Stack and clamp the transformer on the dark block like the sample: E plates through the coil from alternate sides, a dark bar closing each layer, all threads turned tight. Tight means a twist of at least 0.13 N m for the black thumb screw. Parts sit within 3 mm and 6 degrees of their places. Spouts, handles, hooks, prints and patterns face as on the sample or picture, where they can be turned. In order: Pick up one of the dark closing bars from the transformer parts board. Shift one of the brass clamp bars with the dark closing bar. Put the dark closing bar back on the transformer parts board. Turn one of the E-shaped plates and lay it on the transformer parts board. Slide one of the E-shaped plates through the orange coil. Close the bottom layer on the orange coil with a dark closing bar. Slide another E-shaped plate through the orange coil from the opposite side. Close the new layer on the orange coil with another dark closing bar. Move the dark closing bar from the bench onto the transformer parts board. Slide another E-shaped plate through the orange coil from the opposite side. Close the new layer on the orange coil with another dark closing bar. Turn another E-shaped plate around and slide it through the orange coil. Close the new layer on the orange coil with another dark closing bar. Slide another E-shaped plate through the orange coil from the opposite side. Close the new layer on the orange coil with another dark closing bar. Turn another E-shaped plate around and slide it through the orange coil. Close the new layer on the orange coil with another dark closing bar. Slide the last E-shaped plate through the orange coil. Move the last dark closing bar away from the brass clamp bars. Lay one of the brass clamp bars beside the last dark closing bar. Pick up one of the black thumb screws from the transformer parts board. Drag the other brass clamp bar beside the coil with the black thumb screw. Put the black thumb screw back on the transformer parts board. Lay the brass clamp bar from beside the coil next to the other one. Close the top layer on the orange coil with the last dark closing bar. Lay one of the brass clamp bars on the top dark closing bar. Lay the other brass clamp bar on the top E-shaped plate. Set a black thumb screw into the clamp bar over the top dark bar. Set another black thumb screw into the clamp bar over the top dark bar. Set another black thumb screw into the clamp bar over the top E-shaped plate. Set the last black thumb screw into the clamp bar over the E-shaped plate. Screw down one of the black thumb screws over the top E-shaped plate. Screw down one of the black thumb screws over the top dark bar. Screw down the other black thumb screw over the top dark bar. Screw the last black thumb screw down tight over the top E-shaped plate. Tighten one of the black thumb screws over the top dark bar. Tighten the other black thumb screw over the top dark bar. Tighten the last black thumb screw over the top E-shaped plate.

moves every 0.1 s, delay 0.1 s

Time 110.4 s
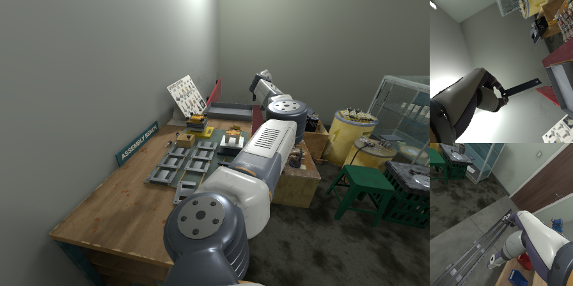C531 R642568246500600500599500512096t515488623i521606624m504606625r487607622l472604602e595546166 L554553489466523591409517462003t516465624i515439625m507455563r490457556l478458551e545547355 E583531

R500526500e500523499 L501525500e501525500
R500521500e500521500 L500521500e500521500
R500520499e500520500 L500520500e500520500
R500520499e500520500 L499520499t501474489e500520500
